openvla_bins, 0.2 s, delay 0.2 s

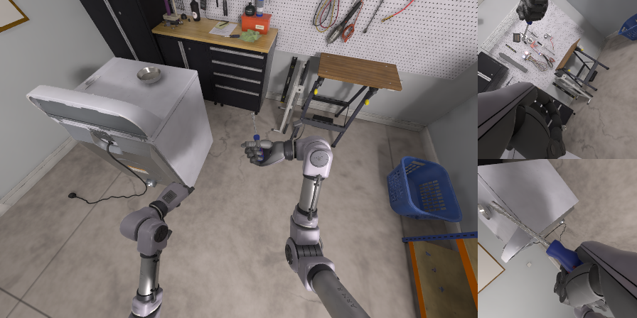R 9 -49 519, -94 -21 -26, -31 33 89, 0, tips 19 63 106, 21 39 65, 5 38 65, -11 33 58, -27 36 53. L -220 146 673, 0 9 100, -64 76 -7, 0, tips 15 -40 108, 21 -52 109, 5 -45 64, -12 -42 57, -28 -40 52. Base. Head 0 60. Camera 1624, 0 -50 -87

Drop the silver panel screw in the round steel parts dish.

128 121 116 128 128 128 1 128 128 128 128 128 128 128 128 128 128 128 128 128 128 128 128 120 116 128 128 128 0 128 128 128 128 128 128 128 128 128 128 128 128 128 128 128 128 128 128 128 128
